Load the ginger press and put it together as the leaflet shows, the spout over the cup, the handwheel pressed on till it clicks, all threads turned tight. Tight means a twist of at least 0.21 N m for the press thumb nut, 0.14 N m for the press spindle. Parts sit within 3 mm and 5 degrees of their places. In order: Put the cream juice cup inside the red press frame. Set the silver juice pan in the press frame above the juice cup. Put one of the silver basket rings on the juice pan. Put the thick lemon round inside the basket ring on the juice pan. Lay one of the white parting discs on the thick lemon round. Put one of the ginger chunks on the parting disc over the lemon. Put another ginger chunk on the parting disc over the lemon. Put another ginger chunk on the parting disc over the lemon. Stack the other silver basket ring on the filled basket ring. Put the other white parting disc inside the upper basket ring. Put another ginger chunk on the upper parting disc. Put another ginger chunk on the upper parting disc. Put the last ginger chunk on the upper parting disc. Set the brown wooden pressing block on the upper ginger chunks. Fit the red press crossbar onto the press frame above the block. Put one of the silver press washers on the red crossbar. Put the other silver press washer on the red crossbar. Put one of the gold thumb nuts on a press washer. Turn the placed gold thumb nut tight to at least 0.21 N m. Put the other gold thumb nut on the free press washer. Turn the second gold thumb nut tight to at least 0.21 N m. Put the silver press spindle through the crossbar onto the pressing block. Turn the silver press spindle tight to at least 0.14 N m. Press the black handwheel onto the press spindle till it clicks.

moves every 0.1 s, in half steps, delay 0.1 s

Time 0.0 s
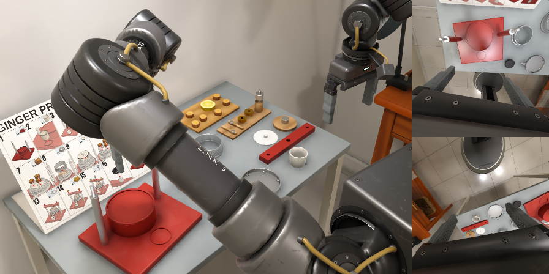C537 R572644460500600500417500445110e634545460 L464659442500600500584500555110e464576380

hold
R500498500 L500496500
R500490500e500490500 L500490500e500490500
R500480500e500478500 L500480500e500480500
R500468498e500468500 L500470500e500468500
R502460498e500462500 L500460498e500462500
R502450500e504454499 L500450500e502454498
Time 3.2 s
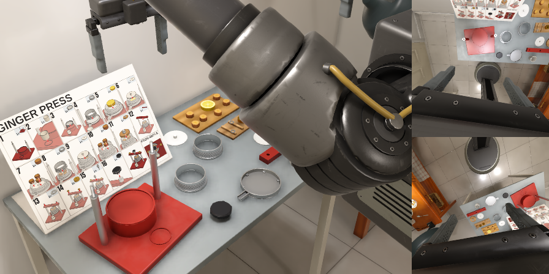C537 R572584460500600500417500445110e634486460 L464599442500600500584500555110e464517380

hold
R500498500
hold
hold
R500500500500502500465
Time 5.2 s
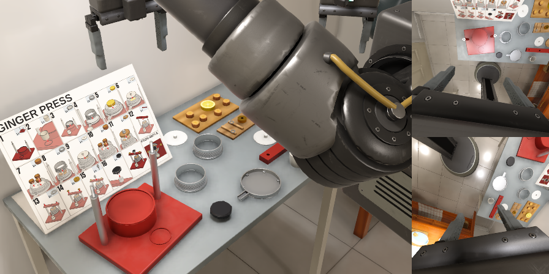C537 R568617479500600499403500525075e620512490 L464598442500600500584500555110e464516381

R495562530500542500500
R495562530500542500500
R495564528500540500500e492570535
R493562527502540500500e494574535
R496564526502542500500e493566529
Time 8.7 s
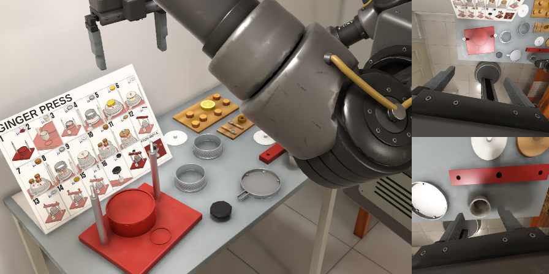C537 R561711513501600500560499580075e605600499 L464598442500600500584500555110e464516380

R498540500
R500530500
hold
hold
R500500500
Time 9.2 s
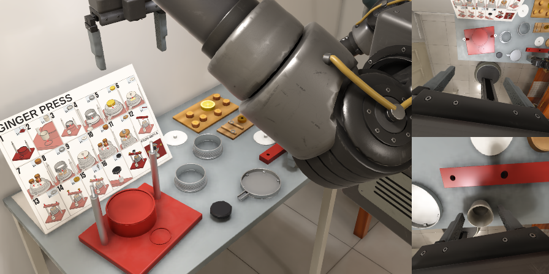C537 R561719513501600500560499580075e602607494 L464598442500600500584500555110e464516380

R500500500500500500469
hold
hold
hold
hold
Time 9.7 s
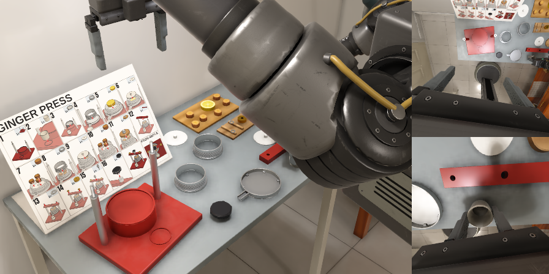C537 R561720513501600500560499580051e602607494 L464598442500600500584500555110e464516380

hold
R500500500500500500492
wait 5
R500482500500500502500
R498460498
R490434490500506502500
R477420478500512500500
R465408466500518500500e490436521
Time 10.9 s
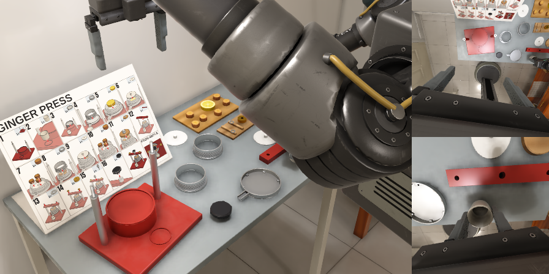C537 R561713512499600500560500580051e605602498 L464599442500600500584500555110e464516380

R456404458498520498500
R451404453498520498500
R448406451498520500500
R448410451500520500500
R446414450500520500500
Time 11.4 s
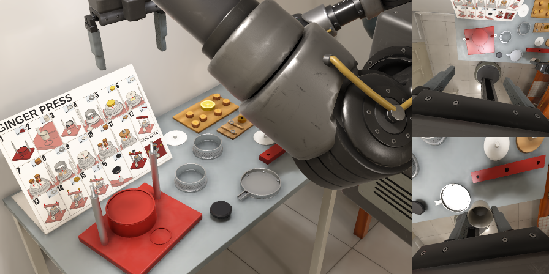C537 R550690502500600500573500569051e602587501 L464598442500600500584500555110e464516380

R442416446500520500500
R439420441498520500500
R435424438498520500500e438450469
R432430436500520498500e430440456
R433436438500518498500e431436452 Le500502498
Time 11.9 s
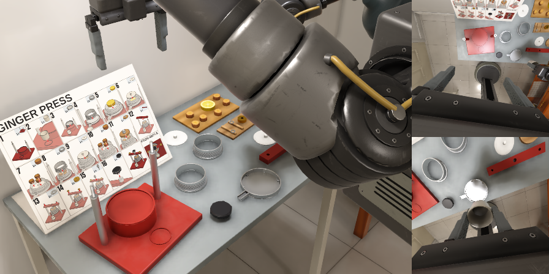C537 R536670489499600500583500555051e591576497 L464598442500600500584500555110e464516380

R441444441500516500500e443450454
R451456453500510500500e455466464
R465470466500506500500e468480472
R481484483
hold
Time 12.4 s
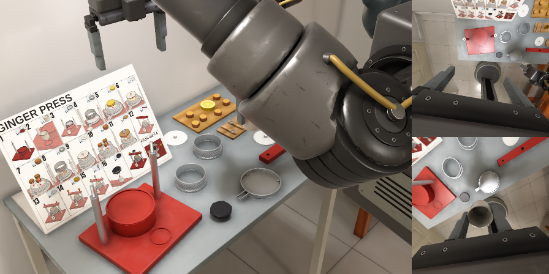C537 R522658476500600501589499546051e578566486 L464598442500600500584500555110e464516381

hold
hold
hold
B502500498
B510500491
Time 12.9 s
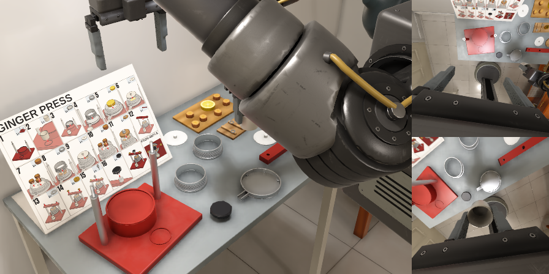C537 R521657476500600500589500545051e577565485 L464598442500600500584500555110e464516380

B520500480
B530499470
L499506516 B540499461
B549498454
B555497448
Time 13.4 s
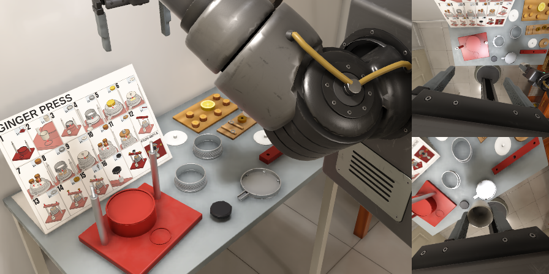C537 R524656491500600501593499538051e580565497 L464598462500600501588500548110e459516402

R503502505 L501500506 B558497444
B562497441
B561497441
B562496440
B559497444
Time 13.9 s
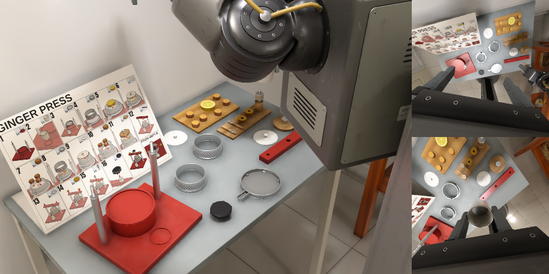C537 R538657533500600500599499517051e594565526 L473598517500600500596500528110e455516459

L504500503 B553497451
B546498456
B538498463
R500494490 B529499473
L500496490 B518499483
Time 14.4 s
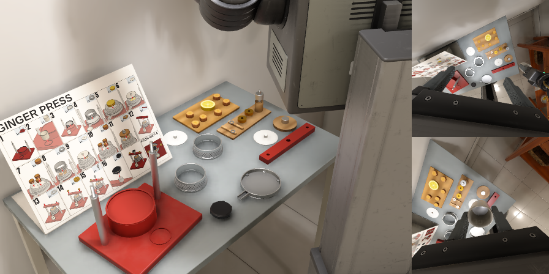C537 R557658566500600500600500499051e610565548 L490599563500600499600500510110e462516508

R495496493 L496498489 B509499493
R495496493 B501499501
B498499509
B497499516
L500498498 B496499523
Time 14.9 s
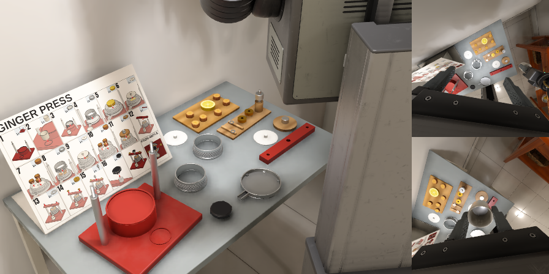C537 R558657570500600500600500497051e612565552 L492599568500600500600500508110e462516514

R500500502 L500500502 B495499530
B495499536
B494499544
L497498495 B493499549
R497498495 B492499555
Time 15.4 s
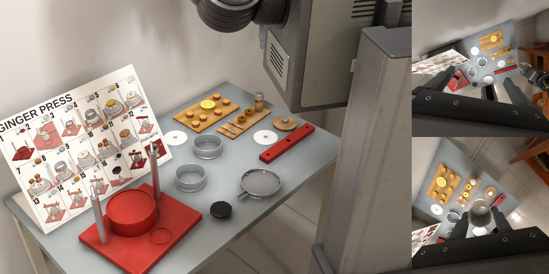C537 R543657565500600500600500509051e598565553 L477599555500600500598500520110e454516497

L499498496 B491499560
B490499565
L500500498 B490499569
B490499572
B489499577
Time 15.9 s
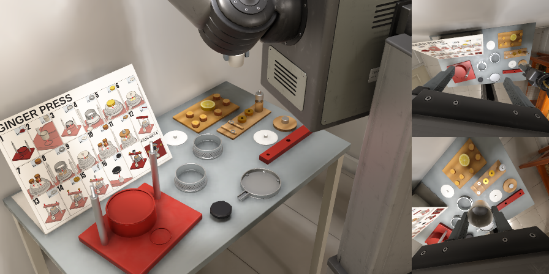C537 R514657549500600500595500532051e571565550 L453598523500600500590500543110e445516462

B488498581
L501498496 B489498582
R501498496 B489498583
L502498498 B488498584
B488498584
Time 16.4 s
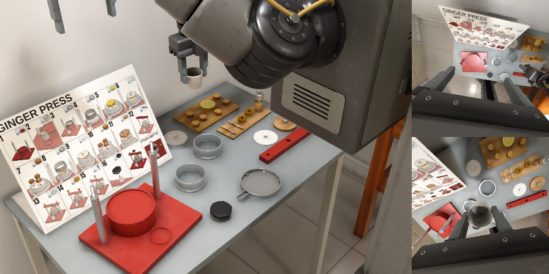C537 R485657519500600500581499559051e538565538 L434599476500600500574500568110e445516416

B488498582
B488498582
B489498581
B490498577
B490498576
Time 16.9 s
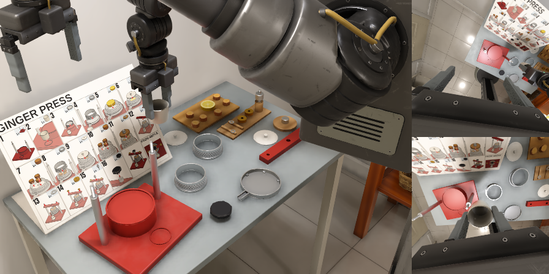C537 R466657481500600501558499581051e511565515 L431598424500600500549500587110e459516370

B490498573
B490498569
B491498564
R502498502 B492498560
B493498554
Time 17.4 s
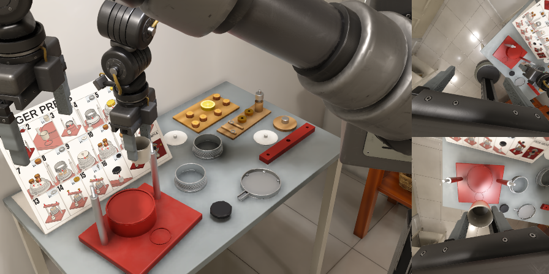C537 R460657445500600501534499594051e494565490 L441599381500600500524500597110e483516336

L499500504 B494498548
B495498543
R499500504 L499500504 B496498536
L499500504 B497498530
B497498523
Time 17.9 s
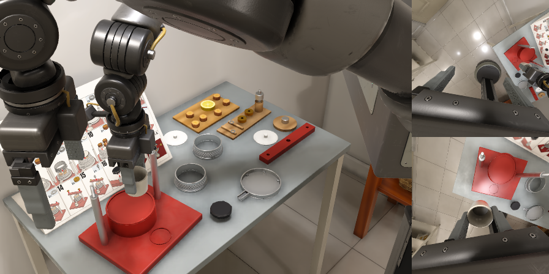C537 R461657422500600501518499598051e487565472 L453599356500600500507500600110e502516319

B498498516
R501500504 L499500504 B499498509
hold
hold
hold
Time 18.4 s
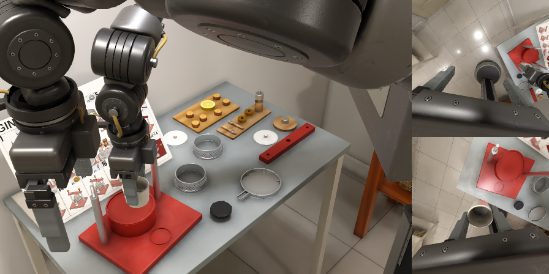C537 R462657416500600501513499599051e485565467 L458599349500600500502500600110e508516315

L500498500
hold
hold
hold
hold
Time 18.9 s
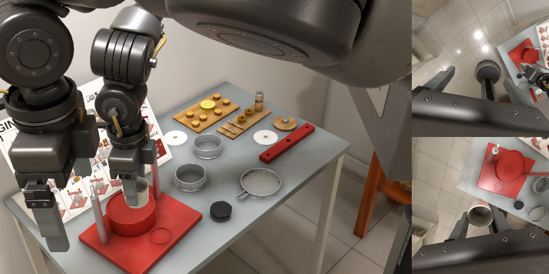C537 R462657415500600501513500599051e485565467 L458598349500600500502500600110e508516315

R502506511500504500500 B500500500
R505518519498506500500
R506546534498512500500
R507572542498514500500
R508592550500518500500
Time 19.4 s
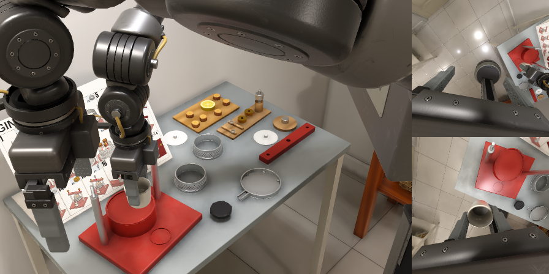C537 R463661419500600500517500599051e484568471 L458598349500600500502500600110e508516314

R509602552500518500500
R509606552500520500500
R509604552500520500500
R511606553500520500500
R510606550500520502500
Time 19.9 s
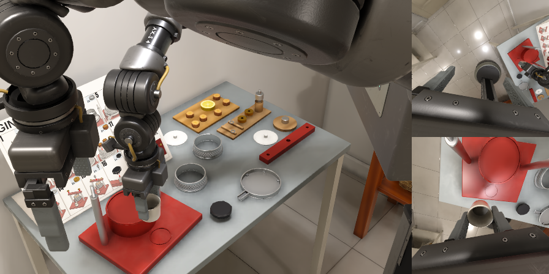C537 R465685431501600500532500595051e485586480 L457598349500600500502500600110e508516314

R509596544500516502500
R506584538500514502500
R504562523500508500500
R504542511500504500500e509522495
R502520502
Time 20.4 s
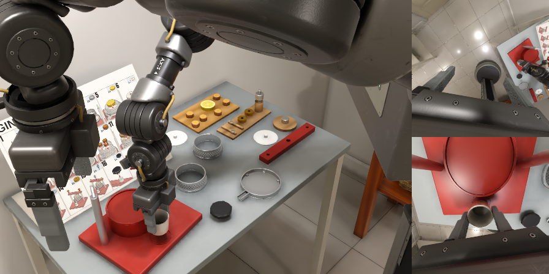C537 R467708441500600500544500590051e489601485 L457598349500600500502500600110e508516314

hold
hold
hold
R500498502
hold
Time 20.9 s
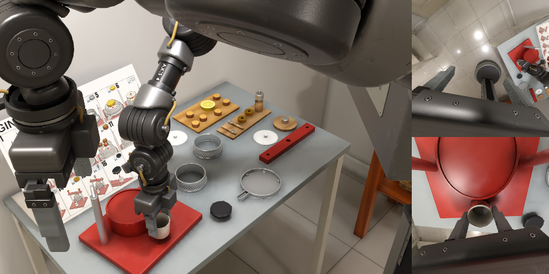C537 R467710441500600500545500590051e490602484 L458598349500600500502500600110e508516314

hold
R500502500
R500504500
R500508498
R498508500
R500510500
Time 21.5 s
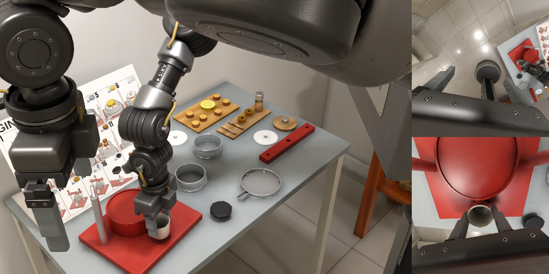C537 R467711441500600500544500590051e490603483 L458598349500600500502500600110e508516314

R500508500
R500510500
R500508500
R502508500
hold
